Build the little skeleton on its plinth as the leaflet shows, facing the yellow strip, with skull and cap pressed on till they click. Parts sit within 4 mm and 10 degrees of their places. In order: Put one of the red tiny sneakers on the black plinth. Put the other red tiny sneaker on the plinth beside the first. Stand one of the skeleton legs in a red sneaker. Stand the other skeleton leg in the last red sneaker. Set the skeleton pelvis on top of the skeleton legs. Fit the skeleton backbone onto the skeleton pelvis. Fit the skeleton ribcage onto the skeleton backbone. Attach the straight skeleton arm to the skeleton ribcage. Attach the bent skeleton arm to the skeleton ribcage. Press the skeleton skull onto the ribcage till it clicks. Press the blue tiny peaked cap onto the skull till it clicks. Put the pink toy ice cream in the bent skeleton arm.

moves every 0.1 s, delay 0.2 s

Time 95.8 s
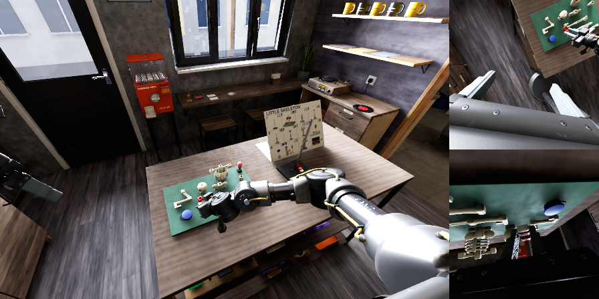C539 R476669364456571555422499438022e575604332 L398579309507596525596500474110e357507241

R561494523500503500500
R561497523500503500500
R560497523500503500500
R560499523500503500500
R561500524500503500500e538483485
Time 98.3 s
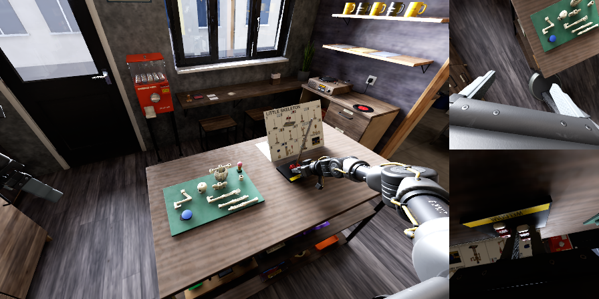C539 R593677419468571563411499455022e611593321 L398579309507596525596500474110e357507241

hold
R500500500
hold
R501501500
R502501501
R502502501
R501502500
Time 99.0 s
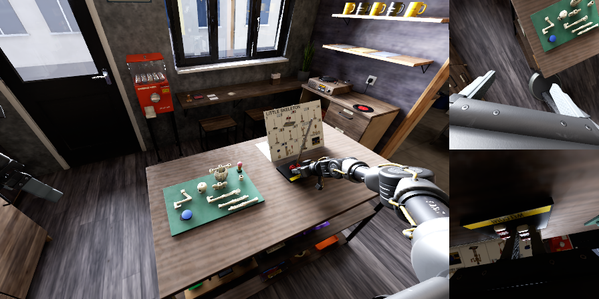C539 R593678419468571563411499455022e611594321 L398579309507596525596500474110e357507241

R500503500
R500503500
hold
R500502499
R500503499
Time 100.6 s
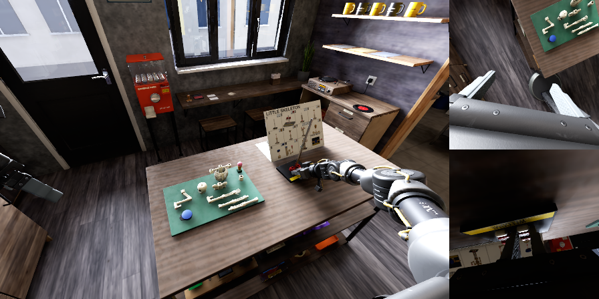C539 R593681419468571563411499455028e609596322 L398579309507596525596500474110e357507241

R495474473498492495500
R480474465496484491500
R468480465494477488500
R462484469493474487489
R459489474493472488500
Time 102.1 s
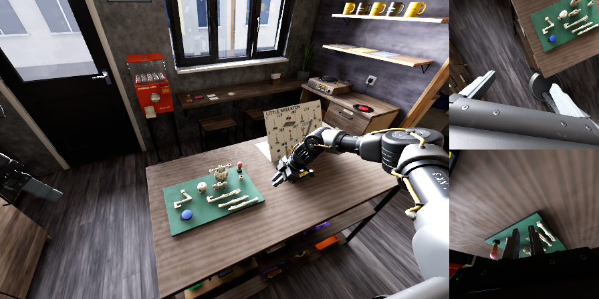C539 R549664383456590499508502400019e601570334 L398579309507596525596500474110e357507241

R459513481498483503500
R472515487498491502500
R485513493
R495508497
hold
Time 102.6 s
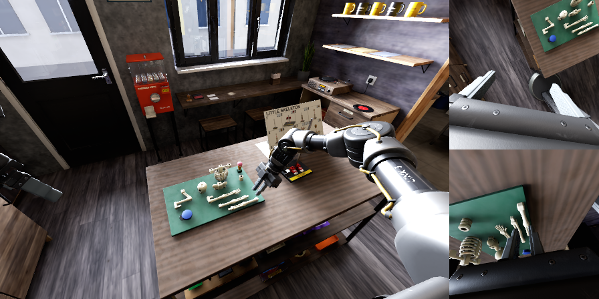C539 R531669374454587480538499408019e588574339 L398579309507596525596500474110e357506241

hold
hold
R499504500
R498510499
R496517497
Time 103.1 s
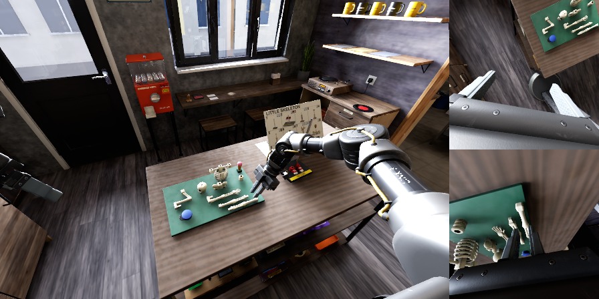C539 R529670374454587480538499408019e587575339 L398579309507596525596500474110e357506241

R496521497
R496521497
R497517499
R497512499
R498507499
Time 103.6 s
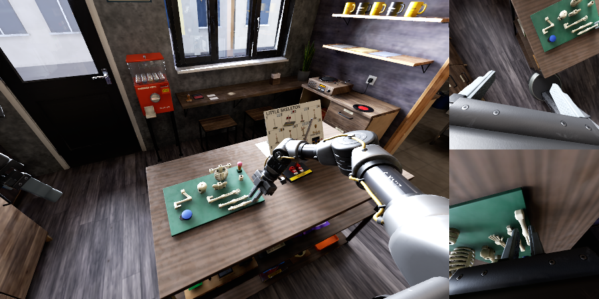C539 R528679373454587480538499408019e583582339 L398579309507596525596500474110e357506241

hold
hold
hold
R500500500
R500500500500500501481
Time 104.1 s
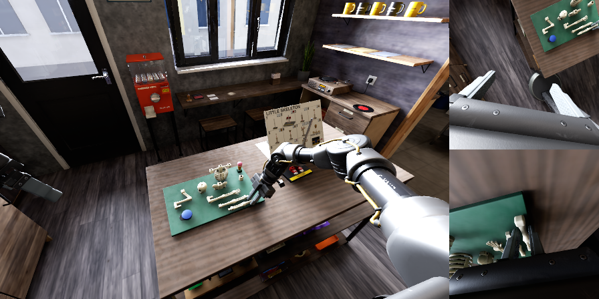C539 R527682373454587480538499408019e582583339 L398579309507596525596500474110e357506241

hold
R500500500501500500500
hold
R500499500
R500493500
R500486500
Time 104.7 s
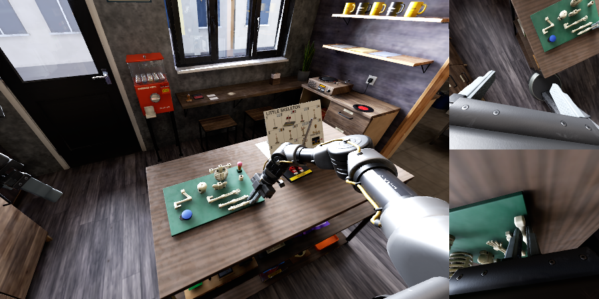C539 R527682373454587481538500408011e583583339 L398579309507596525596500474110e357506241

R500480500
R500478500
R500482500
R500487500
R500494500
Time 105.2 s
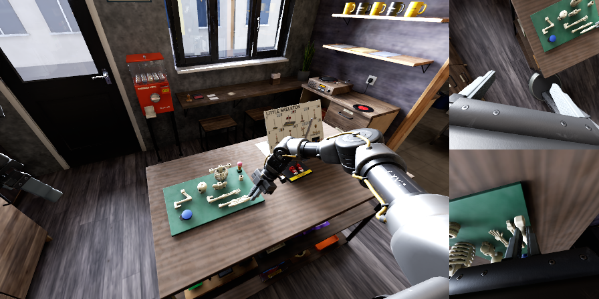C539 R527673373454587481538501408011e586577339 L398579309507596525596500474110e357507241

hold
hold
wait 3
R501499499
hold
hold
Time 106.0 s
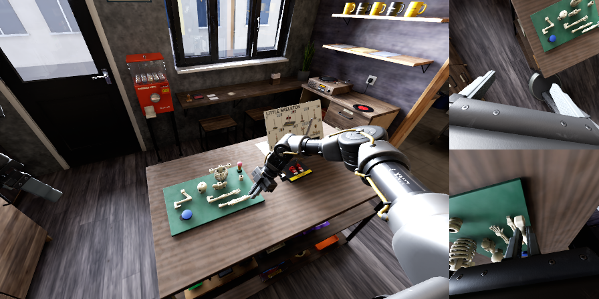C539 R527672373454587481538500408011e587576339 L398579309507596525596500474110e357507241

R500500500
hold
R501498501499502500500
R502495502498505499500
R506491504497512498500
R510487507495520496500
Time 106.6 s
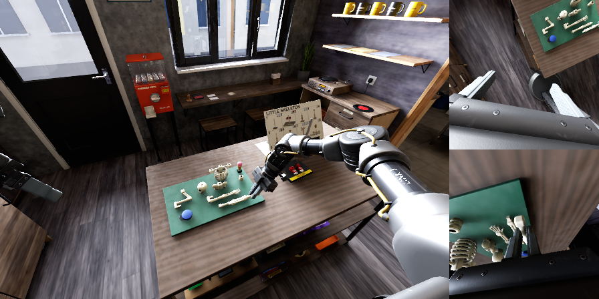C539 R528670373453587482533498406011e588576339 L398579309507596525596500474110e357506241

R513485509493526496500
R515485510492529496500
R515488510493530497500
R515489510493530498500
R514490510493529499500
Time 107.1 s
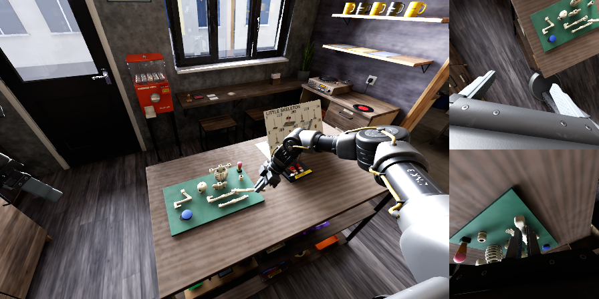C539 R535664378453588494486486402011e597574335 L398579309507596525596500474110e357506241

R514491510492530500500
R514492509492530500500
R514492509493530501500
R513492509493530502500
R514493509493530503500
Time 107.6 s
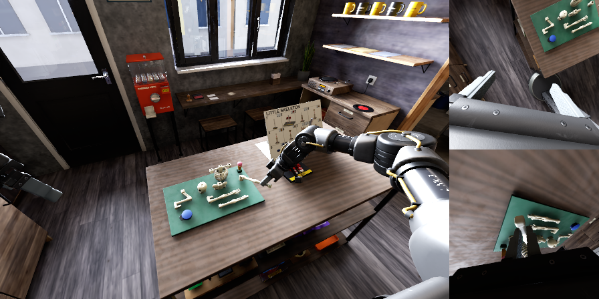C539 R542659383453588508438474426011e606574331 L398579309507596525596500474110e357506241

R513493510493529504500
R513494510493529504500
R512494509492529505500
R512494509493530506500
R513494509493529507500
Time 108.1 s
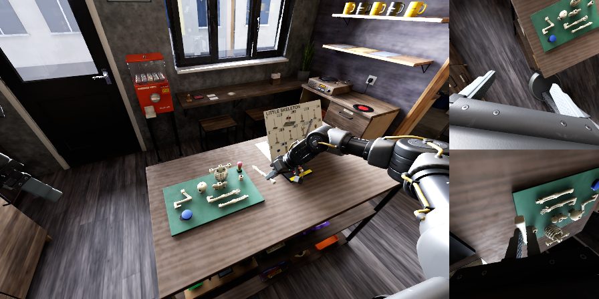C539 R548656387454587519414462466011e613576326 L398579309507596525596500474110e357506241

R513494509493529508500
R513494508493528509500
R513495509493528510500e511501490
R512495509493528511500
R512495509493528511500
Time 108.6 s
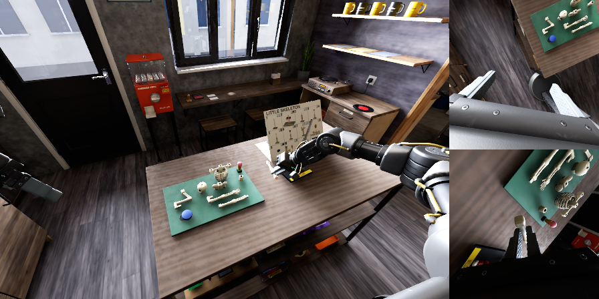C539 R555653393455583533418446522011e619578320 L398579309507596525596500474110e357507241

R512495509494527512500
R513494509494527512500
R513495509494527513500
R513495510494526514500
R513495510493526516500
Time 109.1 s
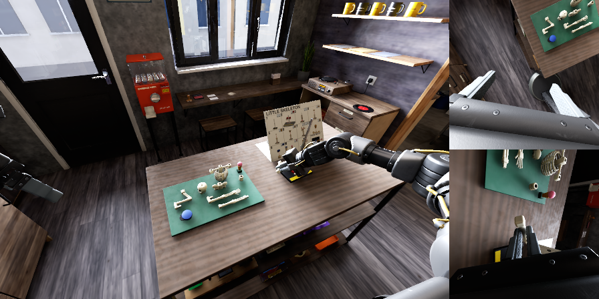C539 R561651397456578545448437558011e624580315 L398579309507596525596500474110e357507241

R512495510494525516500
R513495510494526517500
R514495510494525517500
R514495510494524518500
R514495510494523519500
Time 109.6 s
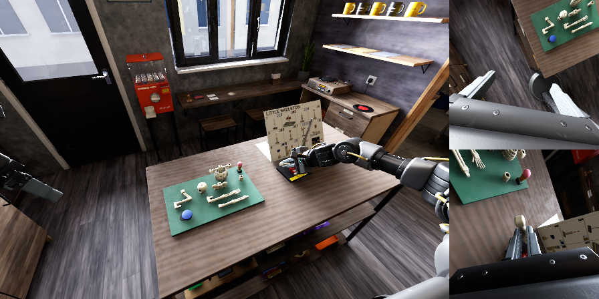C539 R569648403458570557504438579011e627583311 L398579309507596525596500474110e357507241

R514496511494523520500
R515496512494523520500e504502495
R515496512494522520500
R516495513495522521500
R516496513495521522500
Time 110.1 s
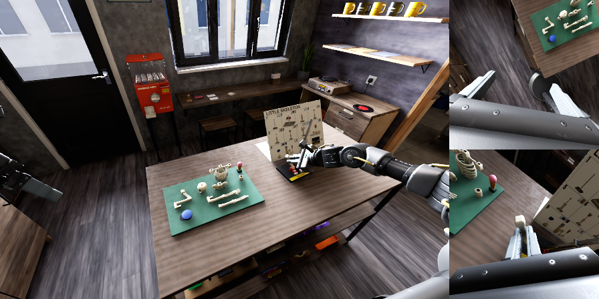C539 R575646408459563566550455574011e629584307 L398579309507596525596500474110e357506241

R516498514495521523500
R517498516495519523500
R518499518495518523500
R517500519496514518500
R515503518498508510500
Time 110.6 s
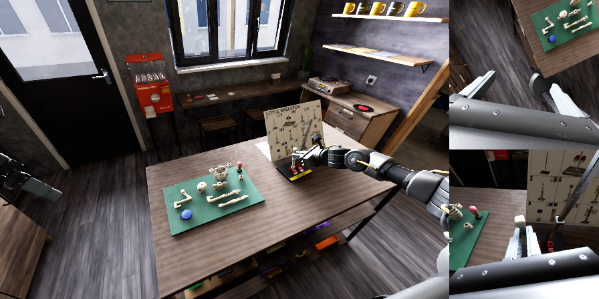C539 R585645417461552576587493549011e629589306 L398579309507596525596500474110e357506241

R511503516500503503500
R507505512
R503506507
R501506503
R500504501
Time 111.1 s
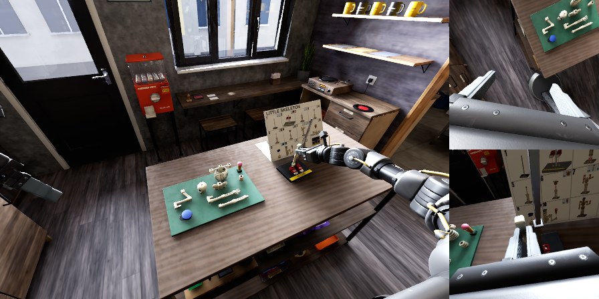C539 R589647423461551577589498546011e624592309 L398579309507596525596500474110e357506241

hold
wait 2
R501500500
R503501500
R503501499
R502502499499500500500
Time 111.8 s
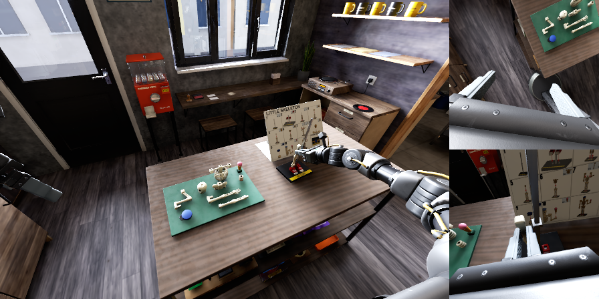C539 R590648423461551577589498546011e624593310 L398579309507596525596500474110e357506241

R501502500
R500503500
R499503500
hold
R500503500
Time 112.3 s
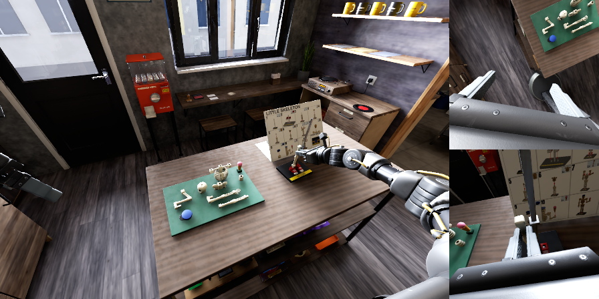C539 R590650423461551577589499546011e623593310 L398579309507596525596500474110e357506241

R500504499
R500505499
R500504500
R500503500
R500502499
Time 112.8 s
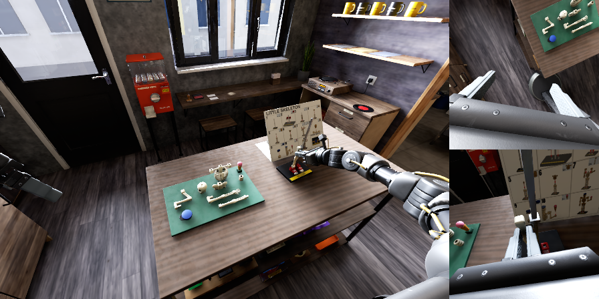C539 R590651423461551577589499546011e622594310 L398579309507596525596500474110e357506241

R500501499
hold
hold
R500500500500500500510
R500499498500500500505
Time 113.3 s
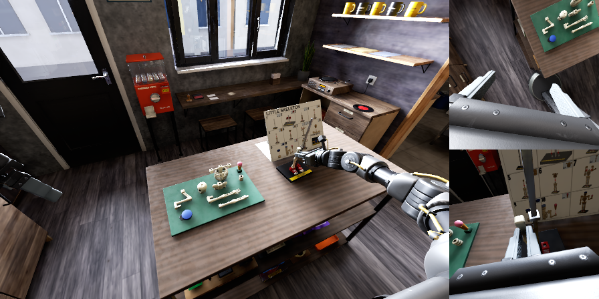C539 R590652423461551577589499546011e622595310 L398579309507596525596500474110e357506241

R504493489
R508488480499500498500
R494488469498497492500
R473492463497493485500
R457498463496490478500
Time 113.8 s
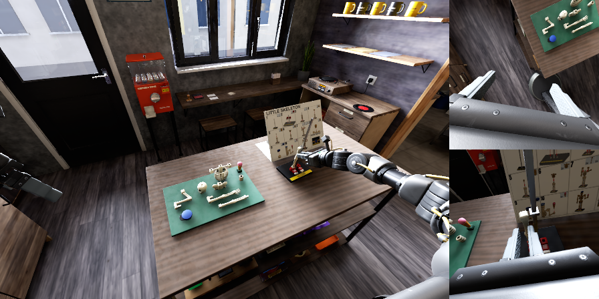C539 R591649416463554576588495547016e629591304 L398579309507596525596500474110e357506241

R450502467495488475513e496489511
R449505472494486474500
R451506475493484474500
R455507477492484475500
R456506479491483476500
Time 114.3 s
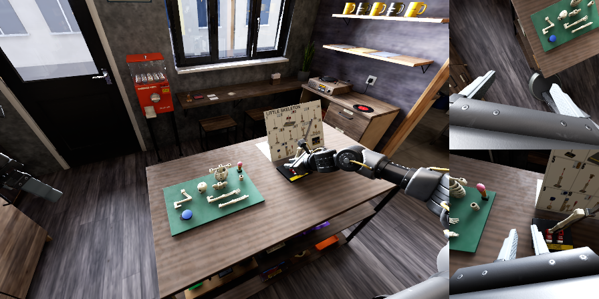C539 R565650398476575562564465568029e627587309 L398579309507596525596500474110e357506241

R456506479490482476500
R457506480490482477500
R456507481489481478500e444493540
R456508481488481479500e439484540
R456508480487480479500e433474539
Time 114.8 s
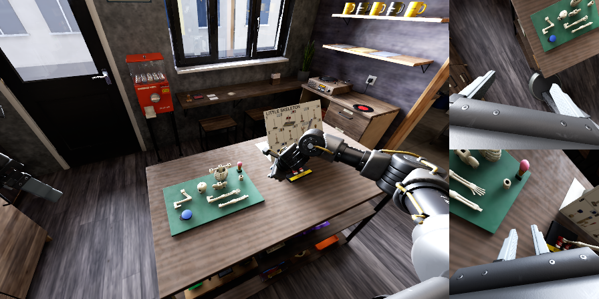C539 R546653389490589544528460587029e605586328 L398579309507596525596500474110e357506241

R456509480487480480500e428470534
R454509480486480482500e424470527
R452511478485480483500e418474519
R448514477484480484500e411476510
R447517478485482487500e407481501
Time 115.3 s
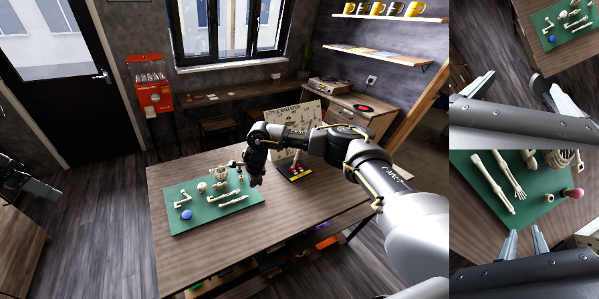C539 R522659378510597522483480597029e568573344 L398579309507596525596500474110e357507241

R451519481489487491500e417489493
R460520485494492495500e437501489
R474519490498496498500e462508490
R488515495
R496509498
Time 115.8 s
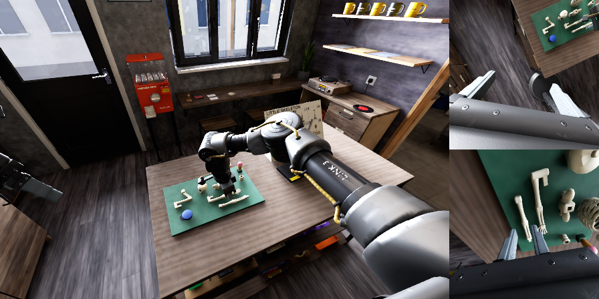C539 R501668370521597509462500592029e533570341 L399579309507596525596500474110e358507241

hold
hold
hold
hold
hold
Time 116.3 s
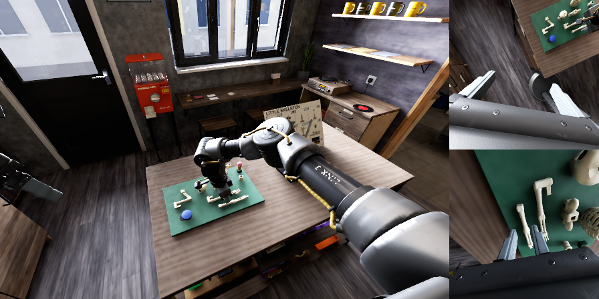C539 R499671369521597509462500592029e531572340 L398579309507596525596500474110e357507241

R501505501
R502511501
R502519500
R502522501
R502521501
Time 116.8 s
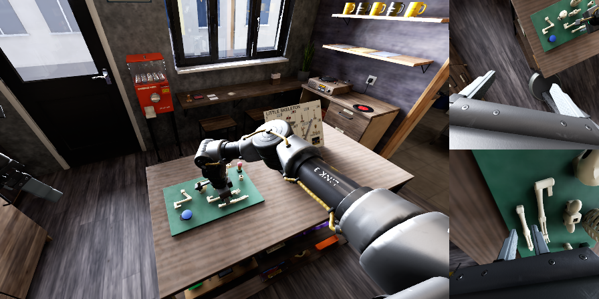C539 R499676370521597509462500592029e530575340 L398579309507596525596500474110e357507241

R502517501500500500500
R502512500
R501508500
hold
hold
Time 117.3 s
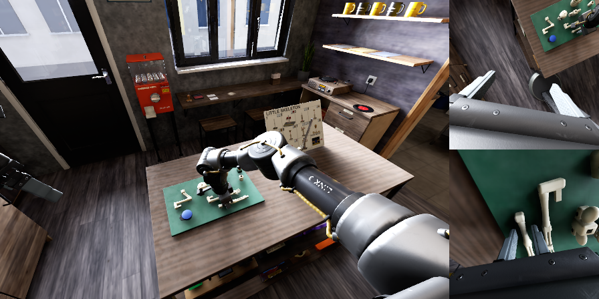C539 R500683370521597509462500592029e528581338 L398579309507596525596500474110e357507241

hold
R500500500500500500471
hold
hold
R500498500
R500492500
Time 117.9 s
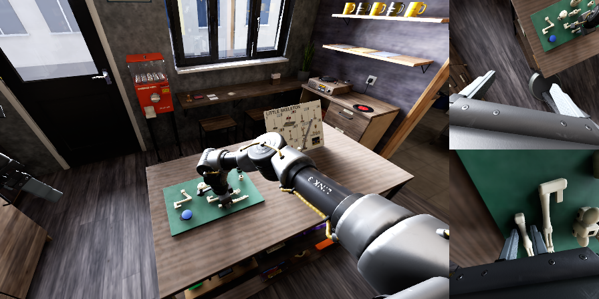C539 R500683370521597509462500592012e528581338 L398579309507596525596500474110e357507241

R500486500
R500481500
R501479500
R501482500
R500487500
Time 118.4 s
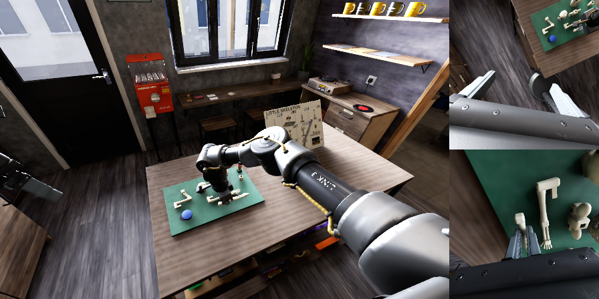C539 R500676370521597509462500592011e530576340 L398579309507596525596500474110e357507241

R500493500
hold
hold
hold
R504493502502502501500
R510485505504504503500
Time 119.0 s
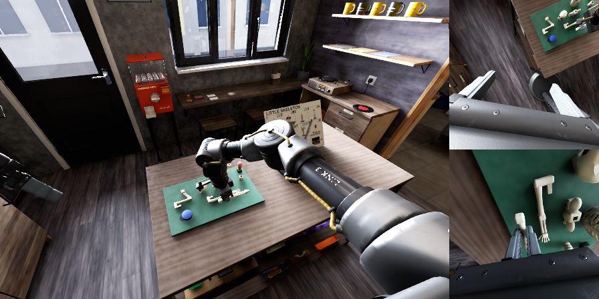C539 R500673370521597508462500592011e531573340 L398579309507596525596500474110e357507241

R523474511508508506500
R536467515512512510500e565471513
R546467519515515514500
R550472520516517516500
R551478521515518517500
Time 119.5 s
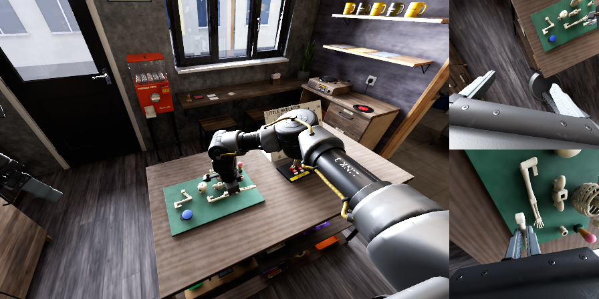C539 R514660376510597523479480596011e557564345 L398580309507596525596500474110e357507241

R549481521515518518500
R548484521515517520500
R545486520514516521500e576505471
R546487520514516522500e573510464
R545488520513515523500e568514459
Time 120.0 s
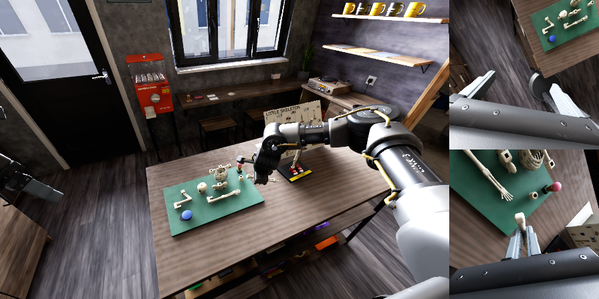C539 R536652385493589545515456589011e598563336 L398580309507596525596500474110e357507241

R546489520512515524500e561514456
R546490521512514525500e552513456
R546491521511513526500e542512459
R547492522511512526500
R548492524510510527500
